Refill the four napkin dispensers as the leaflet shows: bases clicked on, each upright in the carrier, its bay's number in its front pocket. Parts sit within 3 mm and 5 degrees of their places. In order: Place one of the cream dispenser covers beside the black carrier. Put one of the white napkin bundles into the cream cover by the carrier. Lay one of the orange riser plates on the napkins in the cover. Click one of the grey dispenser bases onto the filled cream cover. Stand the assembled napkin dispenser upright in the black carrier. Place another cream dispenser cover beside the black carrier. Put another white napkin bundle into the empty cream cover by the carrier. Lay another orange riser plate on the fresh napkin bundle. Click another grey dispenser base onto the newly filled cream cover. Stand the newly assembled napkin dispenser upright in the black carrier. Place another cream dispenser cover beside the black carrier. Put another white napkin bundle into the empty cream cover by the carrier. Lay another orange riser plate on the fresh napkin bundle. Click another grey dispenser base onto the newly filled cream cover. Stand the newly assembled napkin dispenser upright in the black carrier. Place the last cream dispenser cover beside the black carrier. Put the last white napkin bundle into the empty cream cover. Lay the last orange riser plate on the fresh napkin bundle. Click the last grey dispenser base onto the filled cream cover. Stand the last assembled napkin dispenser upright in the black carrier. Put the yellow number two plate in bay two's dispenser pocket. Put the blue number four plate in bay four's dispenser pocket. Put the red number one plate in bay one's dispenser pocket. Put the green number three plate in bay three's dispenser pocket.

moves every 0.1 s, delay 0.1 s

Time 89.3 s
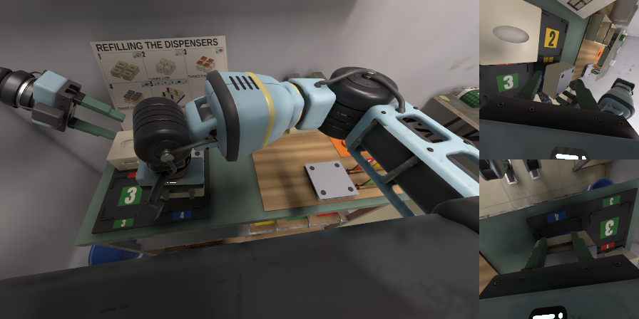C555 R465592291475597498404475489047e549544310 L427570324570571507571430508065e363538248 E492555

R527468528495500539500 L510498498500500496500
R528465529495500541500 L522496496501500491500
R530464528494500542500 L541493494502500485500e500505500
R531463528494500542500 L556490492503500480500e501509502
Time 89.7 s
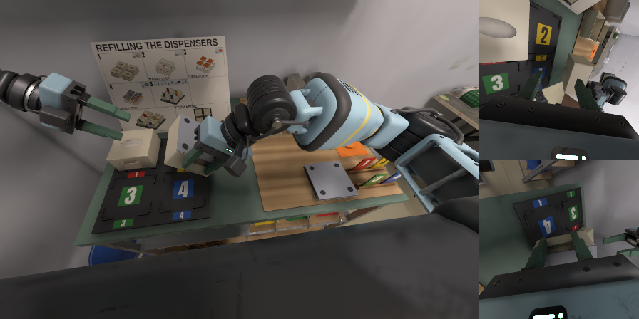C555 R477578303425566492434425492047e587560305 L434569323576564508564424508065e362540247 E492555

R531463529495501540500 L564488490503500477500e503515506
R530464529495501538500 L567488489503500475500e505520509
R525472523496501531500 L565488489503500475500e508529512
R517482515497500521500 L560488490503500476500e513541515
